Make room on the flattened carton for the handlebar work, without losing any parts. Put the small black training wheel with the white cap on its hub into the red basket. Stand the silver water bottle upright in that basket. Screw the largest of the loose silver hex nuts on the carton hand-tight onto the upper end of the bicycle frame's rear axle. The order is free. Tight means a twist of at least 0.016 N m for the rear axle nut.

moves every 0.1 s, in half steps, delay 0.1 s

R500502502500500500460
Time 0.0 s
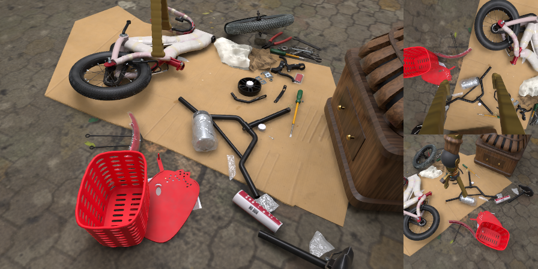C548 R467654489500600500505500600140

R510508507500502500460
R525518516500508500460
R540528529502512502500
R553532538502514502460
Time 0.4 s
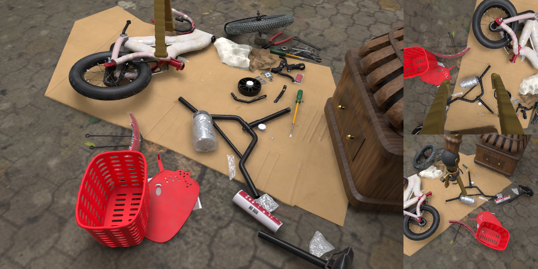C548 R471657493499600501510499599127

R565540545502518502460
R576546552502522502460
R582550555502524504460
R582550557502524504460
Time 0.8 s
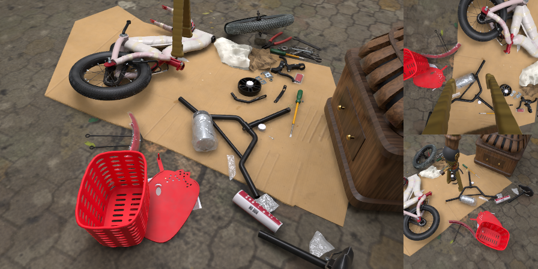C548 R487666504497600502525499597092

R582550555500522504460
R582548555498522504460
R580548556498524504460
R580550556500524502460
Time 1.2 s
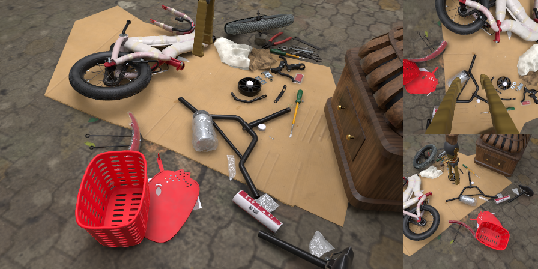C548 R504676516493600502542501591056

R584550557502522502464
R584550555502522502500
R567542545502518502500
R548530532502514500500
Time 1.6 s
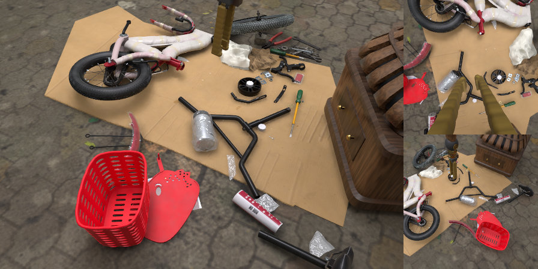C548 R520685527492600504555501583020

R532520523504510500500
R530518520506508498500
R529518518506508498500
R529518518506508498500
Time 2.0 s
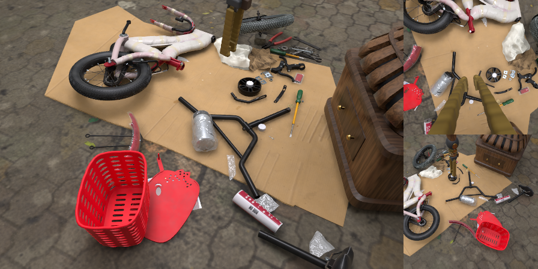C548 R526689532492599507561499579020

R542526525506512498500
R563540541506518500500
R578548552504522502500
R582550557504524504500
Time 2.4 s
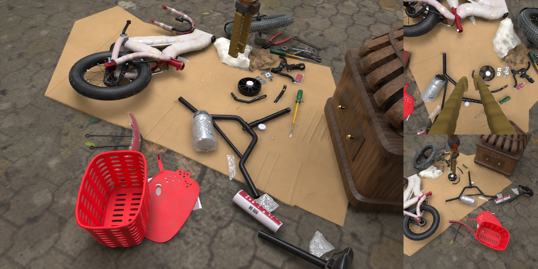C548 R538696540493599512570497572020

R582550555504524504500
R582550555504522502500
R582550557504522502500
R582548557504524502500
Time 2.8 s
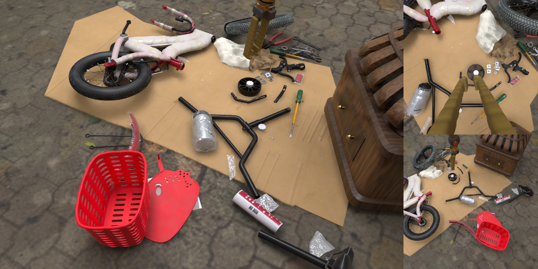C548 R555706552492599514581498559020

R584550555504524502500
R582550555506524502500
R582550555506524502500
R582548555504524502500
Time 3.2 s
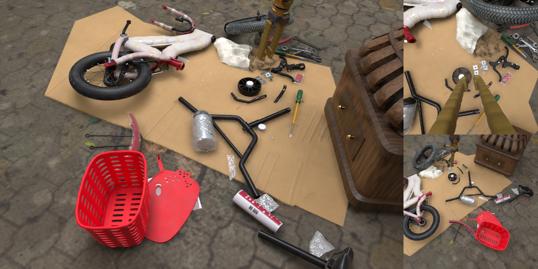C548 R572716564493598518590499543020

R578552552504522502500
R569558546504520502500
R549562534504514502500
R527564518504508500500
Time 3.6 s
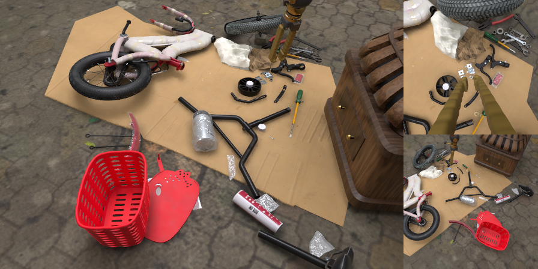C548 R587728574493598520595500530020

R510558507
R502546502
R500530500
R500514500
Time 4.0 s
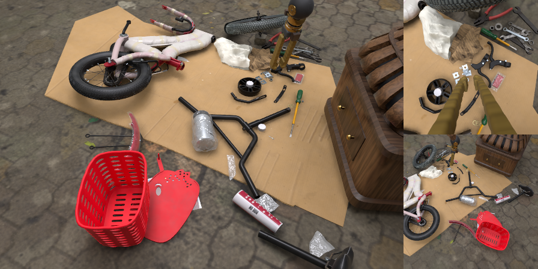C548 R588737575494598521596500529020

hold
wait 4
R498504500
hold
R500504500
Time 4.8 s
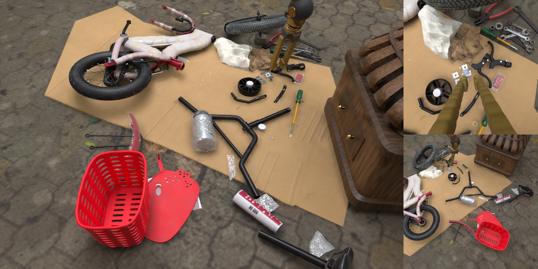C548 R588738575494597522596500529020

hold
hold
R494516500
R486532499502500500500
R482546499
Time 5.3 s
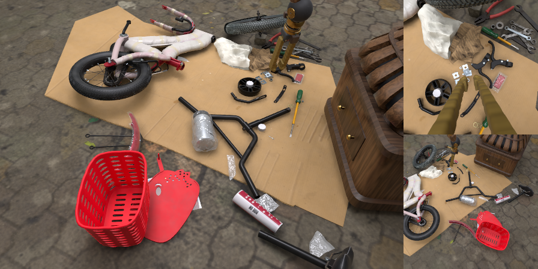C548 R586741575494597522596500529020

R480552498504500502500
R486548499
R494540498
R496528502
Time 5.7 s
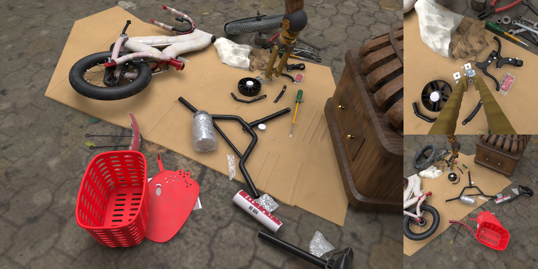C548 R583750575493597524596500529020

R500520500
R500510500
hold
hold
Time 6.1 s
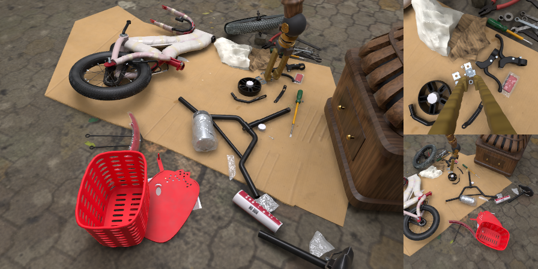C548 R583752575493597524596500529020

hold
R500504500
R498508500
R498510500
R498512500
R500512500
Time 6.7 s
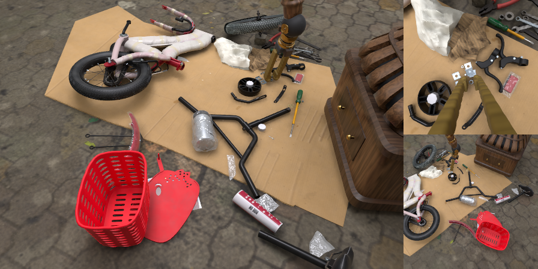C548 R583754575493597524596500529020

R500512500
R502512500
R502512500
R500512500
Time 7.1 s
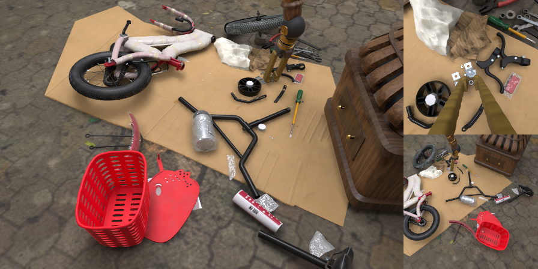C548 R583755575493597524596500529020

R500502500
hold
hold
hold
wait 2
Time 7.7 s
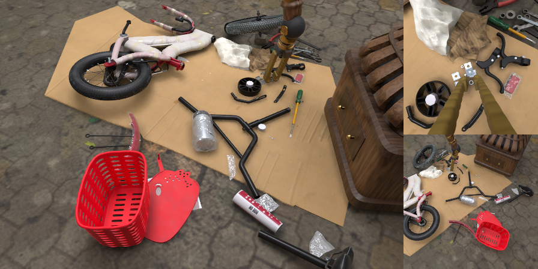C548 R583755575493597524596500529020

R500504498500500500490
R500506498
hold
hold
R500506500
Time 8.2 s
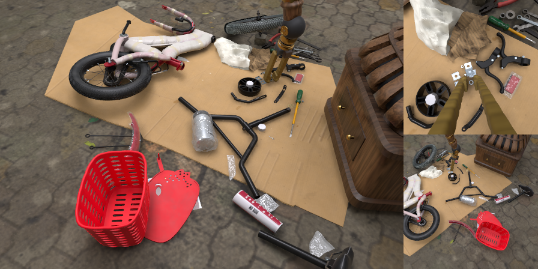C548 R583755575493597524596500529014

hold
hold
hold
R500506500500500500507
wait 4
R500496500
R500482500
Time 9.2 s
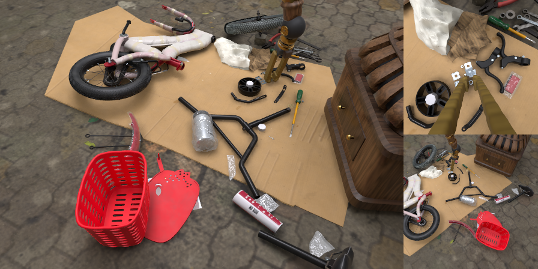C548 R583755575493597524596500529013

R500464500498500500500
R500448500494500500500
R498432500490498501500
R496420500486498501500
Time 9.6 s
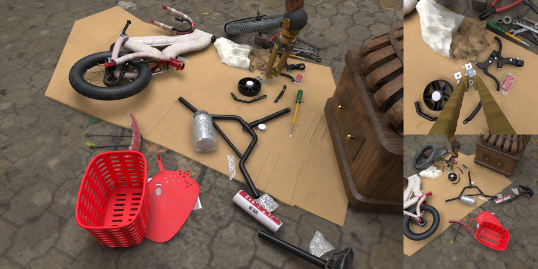C548 R583744574492597521596502530013

R486410499482496501500
R470406498482492499500
R446414496486486497500
R426426496490482495500
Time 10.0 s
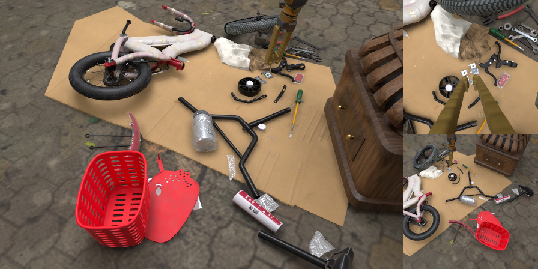C548 R577724574491599511594505535013

R414436495492480493500
R412438495492480493500
R412440495494480494500
R412442495494478496500
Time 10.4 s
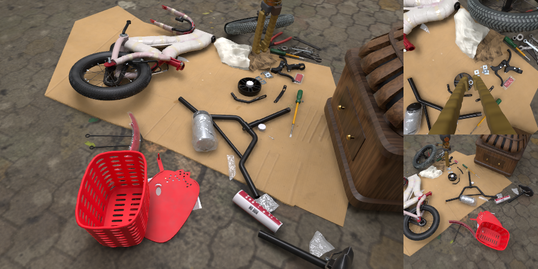C548 R559710572495600506588502548013

R412442493494478496500
R410440495494478496500
R410444495496480494500
R408448495496480496500
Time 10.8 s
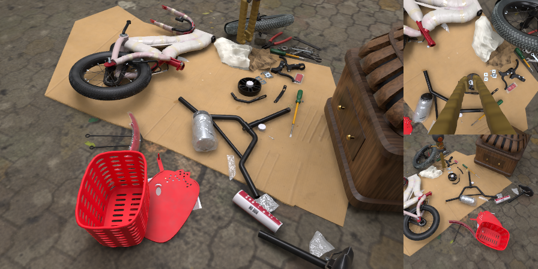C548 R540697570498600502579500561013

R404458492496480498500
R398464492498480500500
R398474494500480500500
R394484494500480500500
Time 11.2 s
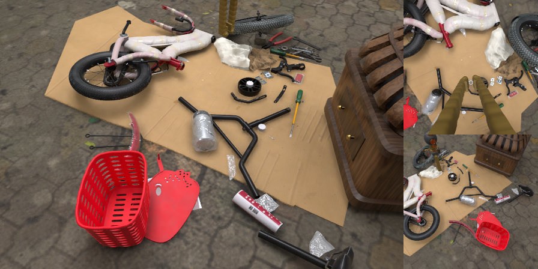C548 R519689568500600501569499572013

R394492494500482502500
R392494492500484504500
R392494494502484504500
R392496494502482504500
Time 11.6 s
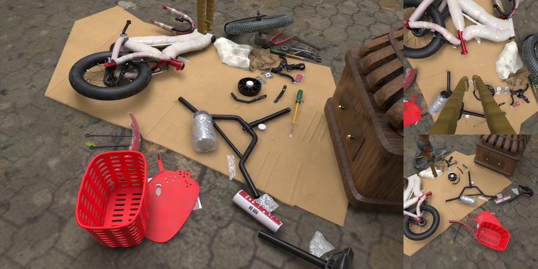C548 R496686566499600501559499581013

R392496496502482504500
R392496494500482504500
R392496494502482504500
R392496494502484504500
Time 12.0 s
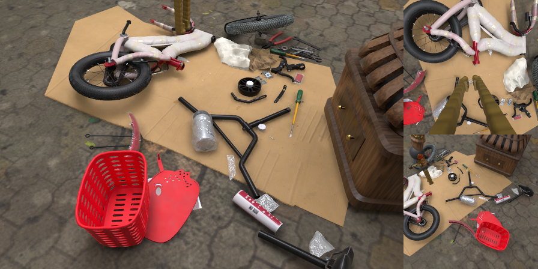C548 R473685564498600501548500588013

R392498494502484506500
R392500496502484506500
R392506494501486508500
R392510494501490510500
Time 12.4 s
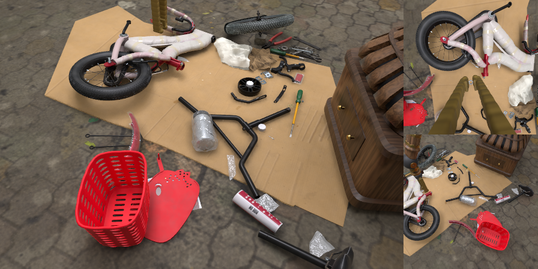C548 R451684562496600502538500593013

R392516494499492514500
R390520493499494516500
R392526494501496518500
R394528494500498520500
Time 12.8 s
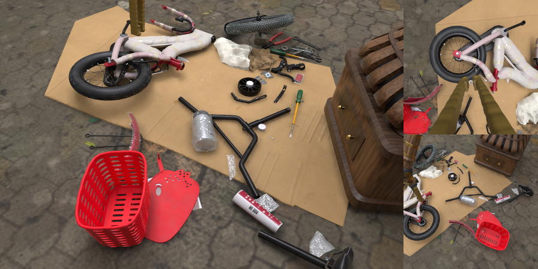C548 R428687560488599501533503594013

R398530496498500522500
R406528497498500520500
R418524496501500518500
R432520497501500514500
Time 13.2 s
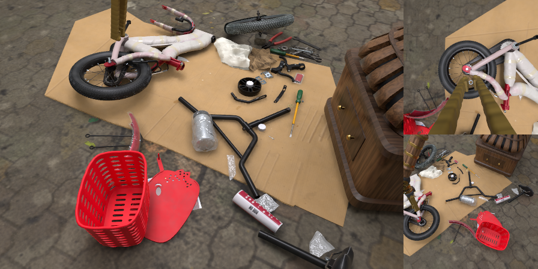C548 R408692558477597500532508594013

R450518498499500512500
R464514499499500510500
R480508500
hold
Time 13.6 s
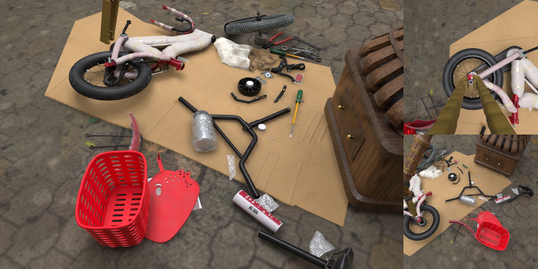C548 R400694557472596500531510594013

hold
hold
hold
R500504502
R500512502
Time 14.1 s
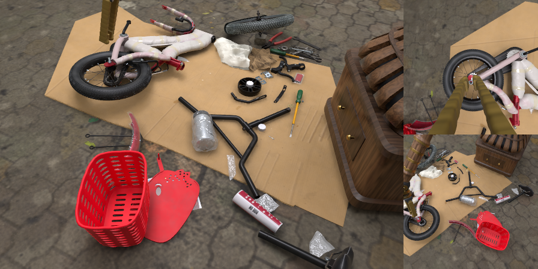C548 R400694557471596500531510594013

R498526502
R496542502
R496552502500500502500
R496554502
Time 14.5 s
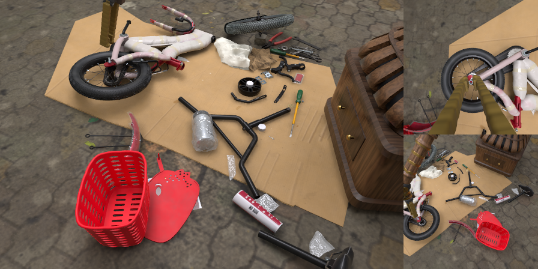C548 R400701558472596499531510594013

R496552502502502504500
R496542502
R496530502
R498520502
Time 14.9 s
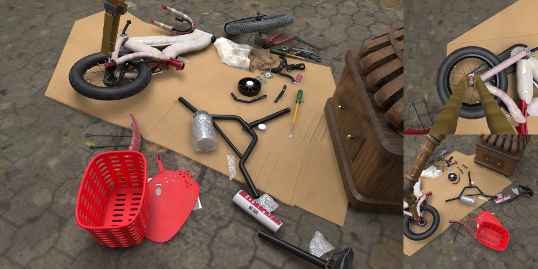C548 R399709558470595500532510594013

hold
hold
R500504500
hold
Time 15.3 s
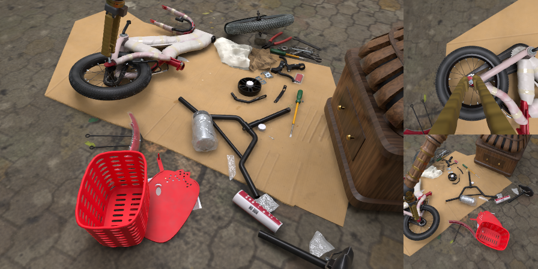C548 R399710558470595500532510594013

hold
hold
R500508500
R498512500
R498516498
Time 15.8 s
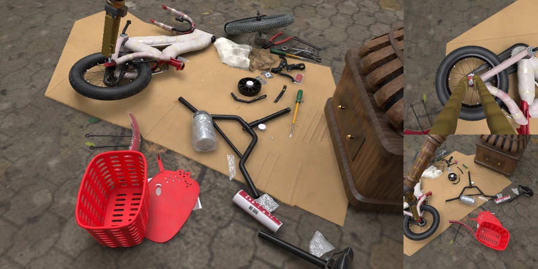C548 R399711558470595500532510594013

R498514500
R500514500
R498512500
R498510500
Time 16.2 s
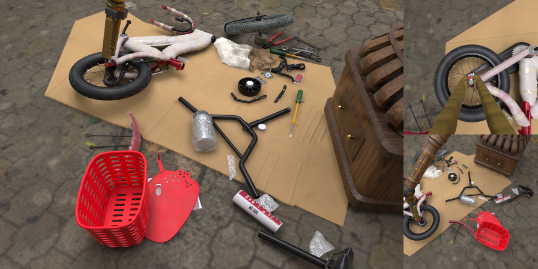C548 R399713557470595500532510594013

R498510500
R500510500
R500512500
R500502500
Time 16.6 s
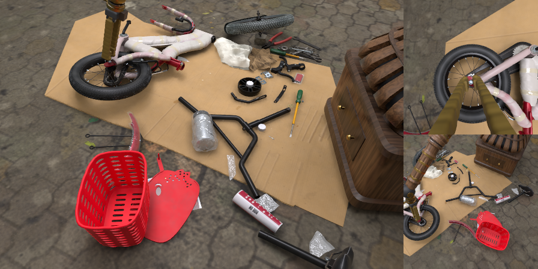C548 R398714557470595500532510594013

hold
hold
hold
hold
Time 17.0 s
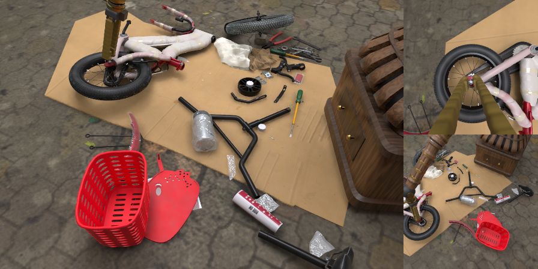C548 R398714557470595500532510594013

R500504502
hold
R500508500
R500510500
R500512500
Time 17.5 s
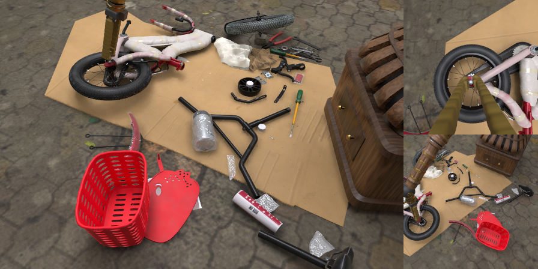C548 R398714557470595500532510594013

hold
hold
R500510500
hold
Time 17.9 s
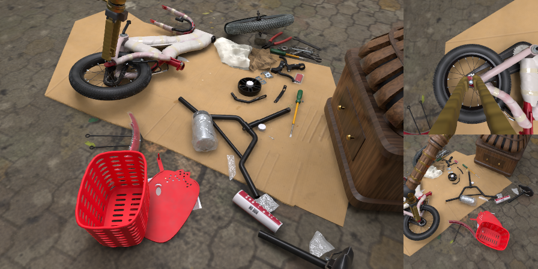C548 R398715557470595500532510594013

R500510500
R500510500
R500512500
R500512498
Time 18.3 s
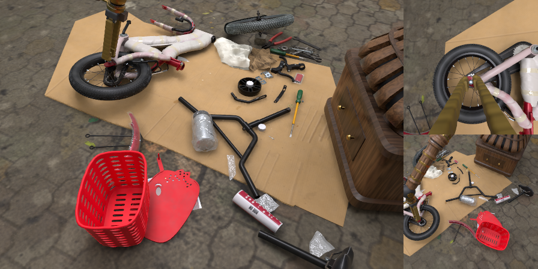C548 R398715557470595500532510594013

hold
R500512498
hold
hold
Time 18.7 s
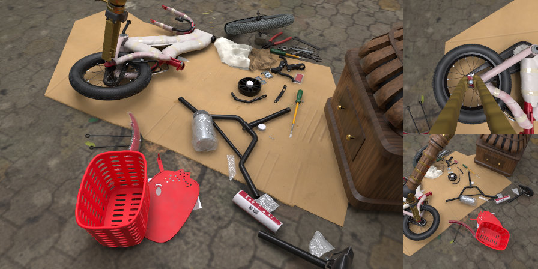C548 R398716557470595500532510594014

hold
hold
R500510500
hold
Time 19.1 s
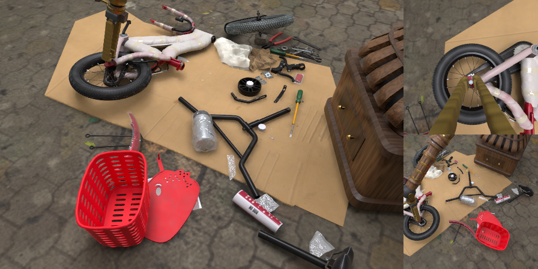C548 R398716557470595500532510594014

R500510500
R500512500
hold
hold
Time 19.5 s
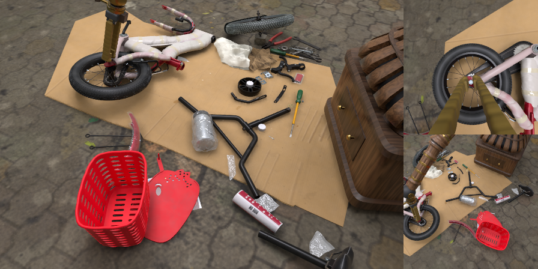C548 R398716557470595500532510594014

R502510498
hold
hold
R500504500500500500500
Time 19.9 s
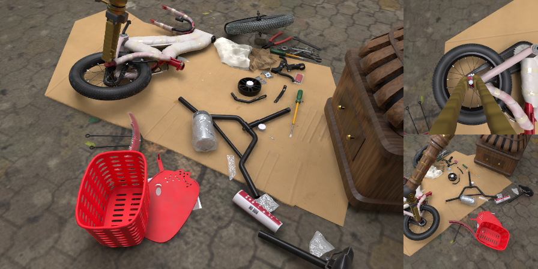C548 R398717557470595501532510594014

hold
hold
hold
hold
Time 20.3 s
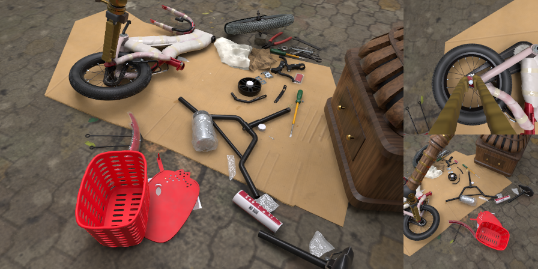C548 R398717557469595501532510594014

R500504500500500500510
R500504500500500500509
hold
hold
hold
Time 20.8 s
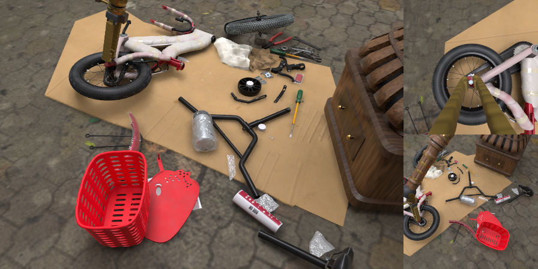C548 R398717557469595501532510594017

hold
hold
hold
R498502502500498500500
R500504502508472499500
